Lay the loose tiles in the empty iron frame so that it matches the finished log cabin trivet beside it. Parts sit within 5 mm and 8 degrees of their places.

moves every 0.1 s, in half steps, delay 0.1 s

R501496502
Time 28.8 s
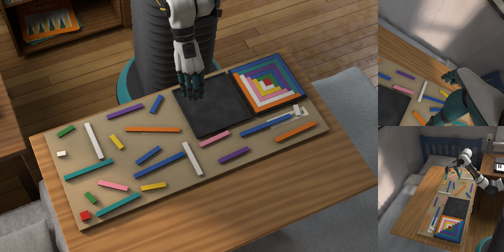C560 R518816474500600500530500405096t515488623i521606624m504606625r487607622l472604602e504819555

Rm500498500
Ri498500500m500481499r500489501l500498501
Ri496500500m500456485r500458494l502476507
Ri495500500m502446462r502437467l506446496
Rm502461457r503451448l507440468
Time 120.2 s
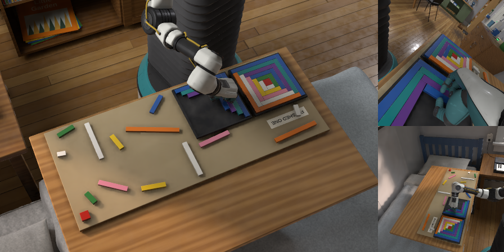C560 R547885505498600504590500544005t518532607i518559608m507545562r490543556l478542551e490847558

Rt500494501i500506500
Rt500496500i499508500m500499505r500499504l500498503
Rt500499499i499507500m500498507l500499503
Ri499505500m500499508r500499507l501498506
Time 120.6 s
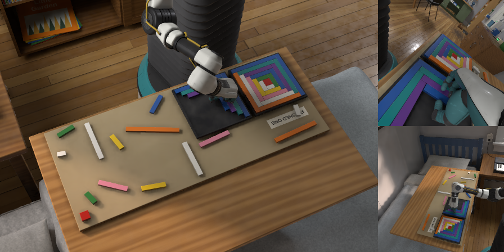C560 R547885504498600504590500544013t518527607i518566608m507544565r490541558l478541553e490847558

Ri499503500m500500506l500499503
Ri499501500m499500504r500500504l500500503
Rr500500502l500500502
Ri500499500m500500502r500500502
hold
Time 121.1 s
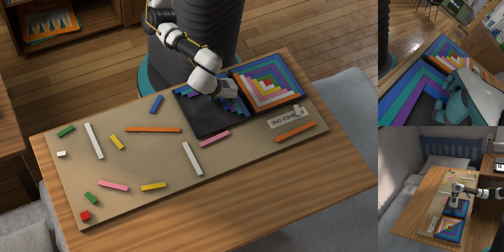C560 R547885504498600504590500544014t518527607i517569608m506543573r490540565l478540558e490847558

Ri500498500l501500501
R499492504
R495484503500502500500
R484474498500510500500i500499500l500499501
R468466490500522500500
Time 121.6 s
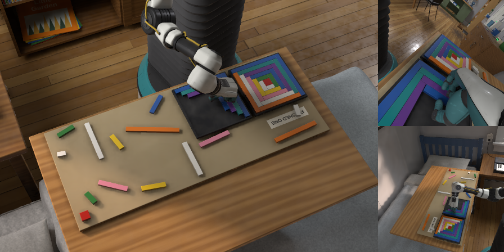C560 R546884505498600504590500543013t518527607i517567608m506543574r490540566l479540559e490847558

R445468482498536500500
R421474476496552499500
R406484472494560499500
R400490471494564499500
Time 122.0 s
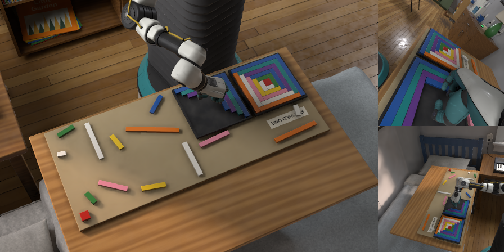C560 R535879500499600503598501518013t518528607i517567608m506543574r490540566l479539560e474843558

R416498475496556499500
R437506482496544499500
R464508489498528500500
R484506496498514500500
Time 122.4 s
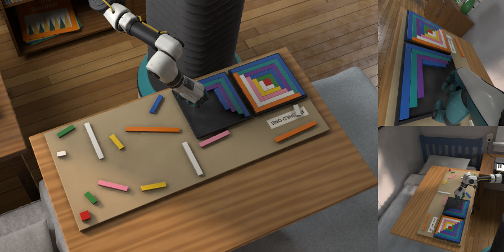C560 R519880496500600500599500484013t518527607i517567608m506543574r490540566l479539560e448828560

hold
R500498500
hold
B500500499
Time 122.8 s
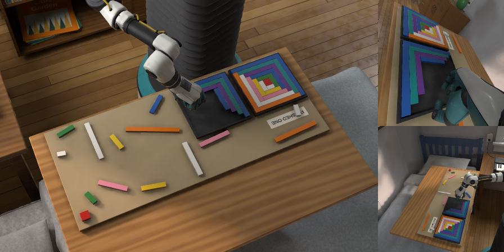C560 R518880495500600500598500480013t518527607i517567608m506543574r490540566l479539560e445826561

B501500489
B502499472
B503499454
B503498445
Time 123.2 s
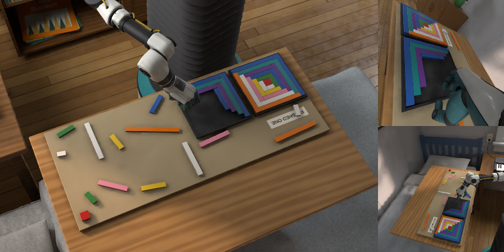C560 R511880495500600500597500475013t518527607i517567608m506543574r490540566l479539560e443826563

B503498447
B503499458
B502500477
hold
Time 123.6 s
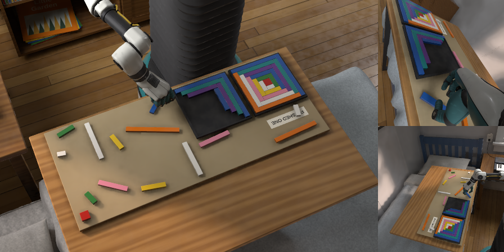C560 R491880498500600500593499462013t518527607i517567608m506543574r490540566l479539560e433825575

hold
hold
hold
R500506502
R499514504
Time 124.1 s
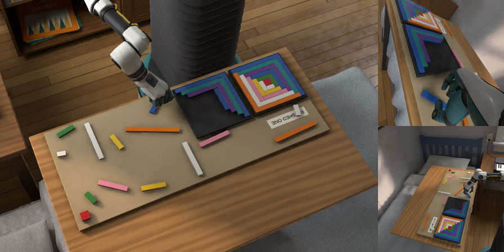C560 R491880498500600500592500462013t518527607i517567608m506543574r490540566l479539560e432826576

R499518504
R500512502
R501506502
hold
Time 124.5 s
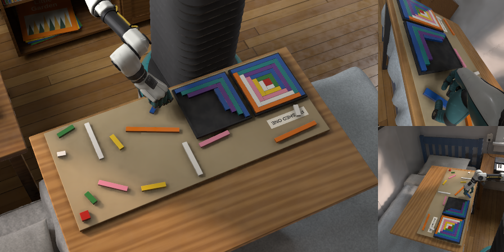C560 R490884498500600500592500462013t518527607i517567608m506543574r490540566l479539560e433828577

hold
hold
R502508500
R504516501500502502500
R503520503
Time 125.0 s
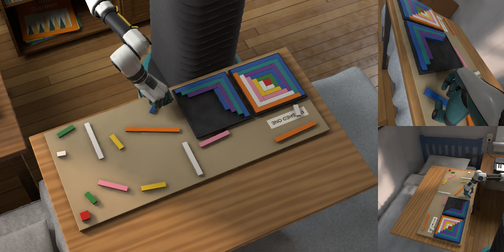C560 R491884498500600500592500462013t518527607i517567608m506543574r490540566l479539560e433829577

R501514502
R500508502
hold
hold
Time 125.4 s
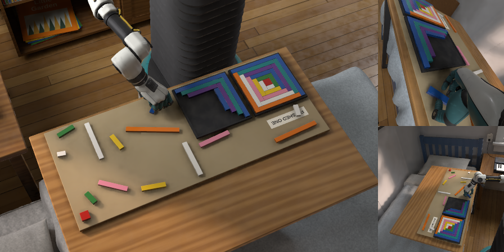C560 R491888498499600500592500461013t518527607i517567608m506543574r490540566l479539560e436832578

hold
Rt500504500i501495500
hold
Rt500504500i501495500
Ri500495500
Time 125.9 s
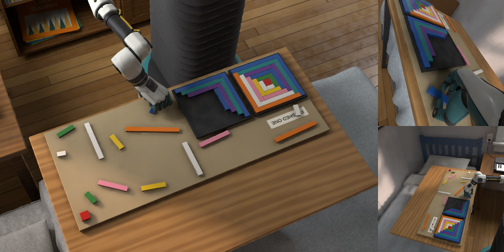C560 R491888498499600500592500461007t518531607i518563608m506543574r490540566l479539560e436832578

Ri500495500
Rt500502499i500495500
Rt500499499i500499499
Rt500502498i500497498m500500498r500500498l500501498
Rt501505497i501496497m500500497r500500497l501500497
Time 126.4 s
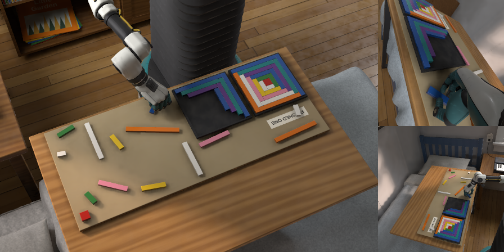C560 R491888498499600500592500461005t518531607i518559608m506543574r490540566l479539560e436832578

Ri501495497m500500497r500500497l501500497
Rt500506497i501493497m500500497r500500497l501500497
Rm500500497r500500497
Rm500500497r500500497l500500498
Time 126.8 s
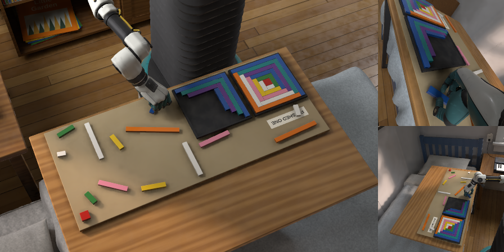C560 R491888498499600500592500461004t518532606i518559608m507543571r490540563l479539556e436832578

Rm500500497r500500497l500500498
hold
Rm500500497r500501497l500501498
hold
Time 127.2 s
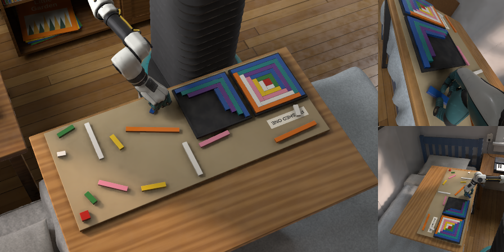C560 R491888498499600500592500461004t518532607i518559608m507543567r490540559l479539553e436832578

R502494500m500500497
R504484501m500501498r499501499l500501499
R510470502500502500500
R517458504500508500500
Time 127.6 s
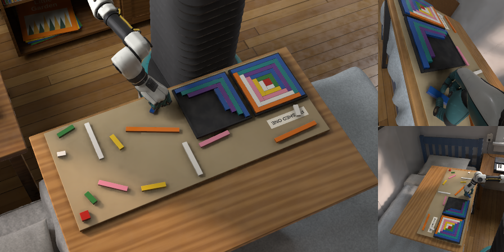C560 R491887498499600500592500461004t518532607i518559608m507544564r490541557l478541552e435831578

R535456509500518500500m500501499r500501499l500501499
R558462515500528500500
R580474520500536500500
R594486522500544500500
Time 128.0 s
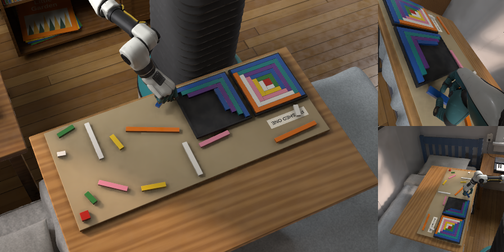C560 R498880500499600500586501449005t518532607i518559608m507545563r490542556l478542551e435831578

R600494521500548500500
R600498521500550500500
R596498520500548500500
R590500521500544502500
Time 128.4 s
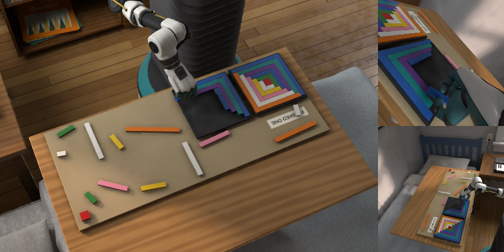C560 R517879503500600500566500425005t518532607i518559608m507545562r490542556l478542551e459854586

R584504519500540502500
R564508516500530502500
R545508511500520502500
R521504507500510502500
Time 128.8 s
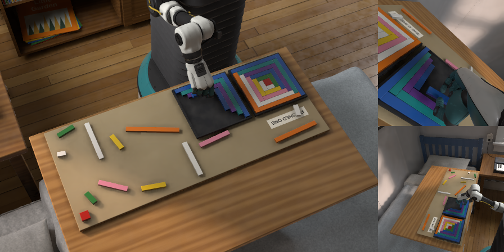C560 R531880506500600500546500411005t518533607i518559608m507545562r490542556l478542551e492863595

hold
hold
hold
hold
